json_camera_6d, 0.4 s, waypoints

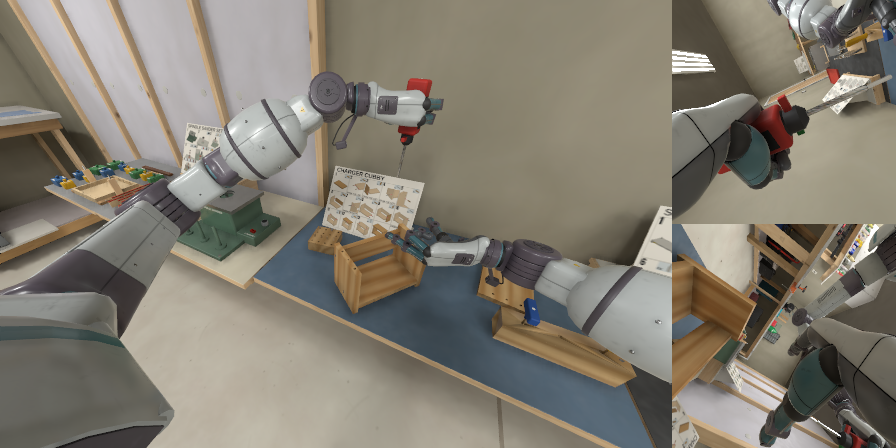R 203 14 601, -46 -53 71, -89 28 -36, 84, tips 21 -14 152, 22 128 153, 9 55 93. L 229 -269 539, 79 -27 54, -61 -38 70, 0, tips 13 -56 140, 27 -38 131, 8 -44 97. Base. Head 33 36. Camera 1450, 0 -81 -59
{"right": {"position": [0.203, 0.014, 0.601], "rotation": [0.003, 0.799, 0.601, -0.890, 0.276, -0.363], "gripper": 0.084, "thumb": [0.021, -0.014, 0.152], "index": [0.022, 0.128, 0.153], "middle": [0.009, 0.055, 0.093]}, "left": {"position": [0.229, -0.269, 0.539], "rotation": [-0.015, 0.886, 0.463, -0.608, -0.376, 0.699], "gripper": 0.000, "thumb": [0.013, -0.056, 0.140], "index": [0.027, -0.038, 0.131], "middle": [0.008, -0.044, 0.097]}, "base": [0.000, 0.000, 0.000], "head": [0.571, 0.633]}

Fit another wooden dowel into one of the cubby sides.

{"right": {"position": [0.202, 0.014, 0.602], "rotation": [0.004, 0.801, 0.598, -0.890, 0.275, -0.363], "gripper": 0.085, "thumb": [0.021, -0.013, 0.152], "index": [0.021, 0.130, 0.153], "middle": [0.009, 0.055, 0.093]}, "left": {"position": [0.228, -0.270, 0.540], "rotation": [-0.020, 0.889, 0.458, -0.605, -0.376, 0.702], "gripper": 0.000, "thumb": [0.017, -0.075, 0.133], "index": [0.027, -0.035, 0.128], "middle": [0.009, -0.039, 0.093]}, "base": [0.044, 0.007, 0.204], "head": [0.569, 0.633]}
